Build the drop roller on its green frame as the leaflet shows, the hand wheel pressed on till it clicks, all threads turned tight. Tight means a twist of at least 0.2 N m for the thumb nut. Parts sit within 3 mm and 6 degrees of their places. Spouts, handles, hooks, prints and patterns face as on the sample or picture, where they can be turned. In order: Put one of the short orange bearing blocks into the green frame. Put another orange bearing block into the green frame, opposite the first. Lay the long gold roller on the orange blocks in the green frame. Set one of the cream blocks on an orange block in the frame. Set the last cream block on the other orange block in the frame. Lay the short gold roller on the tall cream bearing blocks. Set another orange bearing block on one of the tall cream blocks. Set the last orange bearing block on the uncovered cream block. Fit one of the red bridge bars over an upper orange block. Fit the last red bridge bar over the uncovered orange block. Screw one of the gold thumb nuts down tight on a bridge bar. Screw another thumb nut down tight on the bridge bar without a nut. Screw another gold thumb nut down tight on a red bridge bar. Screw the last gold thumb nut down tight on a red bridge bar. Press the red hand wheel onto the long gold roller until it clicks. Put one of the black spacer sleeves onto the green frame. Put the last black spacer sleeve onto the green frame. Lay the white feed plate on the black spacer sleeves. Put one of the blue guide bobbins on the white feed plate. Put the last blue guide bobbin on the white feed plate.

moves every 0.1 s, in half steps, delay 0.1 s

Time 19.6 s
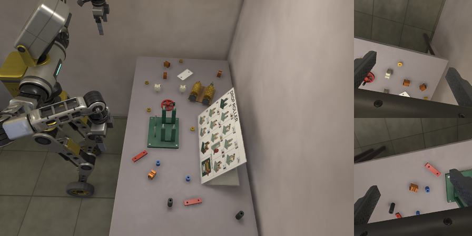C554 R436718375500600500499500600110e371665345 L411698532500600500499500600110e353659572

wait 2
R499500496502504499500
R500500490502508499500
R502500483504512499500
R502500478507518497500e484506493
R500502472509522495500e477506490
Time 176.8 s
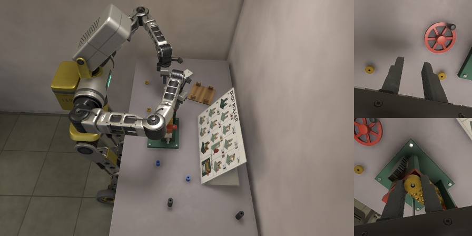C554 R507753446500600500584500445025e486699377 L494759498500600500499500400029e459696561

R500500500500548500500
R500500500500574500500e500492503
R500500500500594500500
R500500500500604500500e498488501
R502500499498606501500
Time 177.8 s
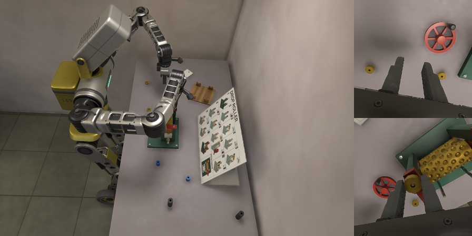C554 R507753446500600501452500412025e486695377 L494759498500600500499500400029e459696561

R500500497498606501500
R500500497498606501500
R500500497498606501500e498488504
R500500497498606501500
R500500497498606501500
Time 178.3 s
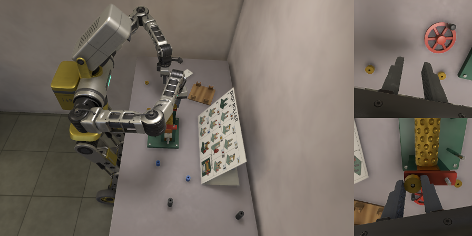C554 R508753446500600501400500491025e485692377 L494759498500600500499500400029e459696561

R500500497498606501500e497486503
R500500497498606501500
R499500498498606501500e496484501
R499500498500606500500
R499500498500606500500e494482499
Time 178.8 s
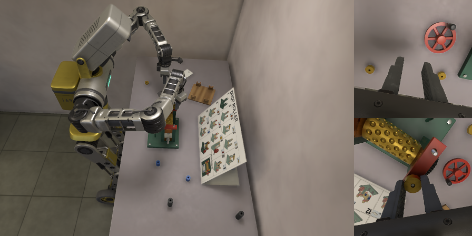C554 R508753446500600500437500578025e485689378 L494759498500600500499500400029e459696561

R499500498501606502500
R499500498501606502500e495482504
R499500498500606500500
R499500498500606500500
R499500498500606500500e494480505
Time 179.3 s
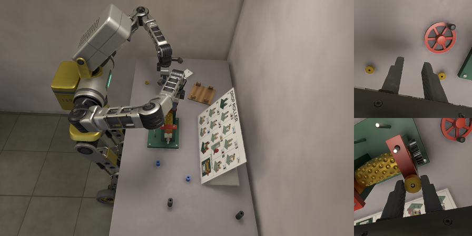C554 R508753446500600500529500596025e483684379 L494759498500600500499500400029e459696561

R497500500500606500500
R497502500500606500500e492478509
R500502500500606500500
R500502500500600500500
R500500500500562500500
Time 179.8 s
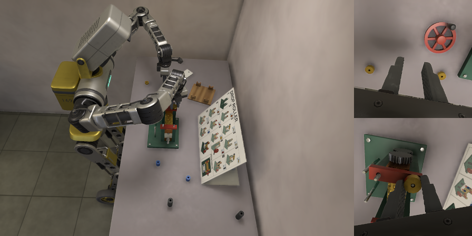C554 R508753446500600500596500528025e482679381 L494759498500600500499500400029e459696561

R500500500500522500500
R500500500500504500500
hold
R500500500500500500511
hold
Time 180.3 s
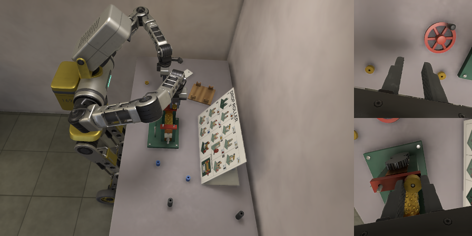C554 R508753446500600500600500501025e481678382 L494759498500600500499500400029e459696561

R500500500500496500500
R500500500500478500500e500500500
R500500500500454500500
R500500500500428500500
R500500500500406500500e507518492
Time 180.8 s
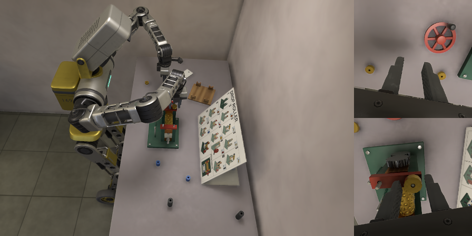C554 R508753446500600500598500518036e481678381 L494759498500600500499500400029e459696561

R500502500500396500500
R500500500500394500500
R500500500500394500500e505516493
R500500500500394500500
R500500500500394500500
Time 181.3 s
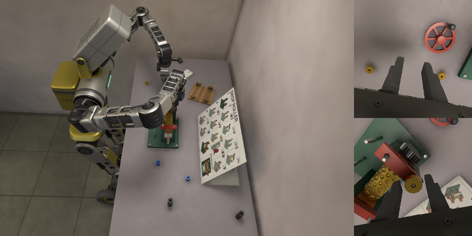C554 R508753446500600500545500589036e483684379 L494759498500600500499500400029e459696561

R500500500500394500500e505516496
R500500500500394500500
R500500500500394500500
R500502500500394500500e503512497
R500500500500394500500
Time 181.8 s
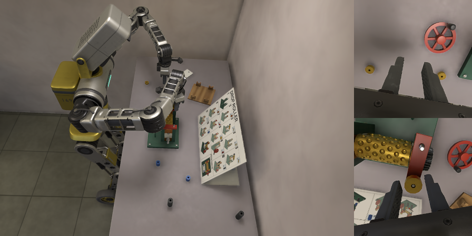C554 R507753446500600500450500587036e484689378 L494759498500600500499500400029e459696561

R500500500500394500500
R500500500500394500500e502510499
R500500500500394500500
R500500500500394500500
R500500500500394500500
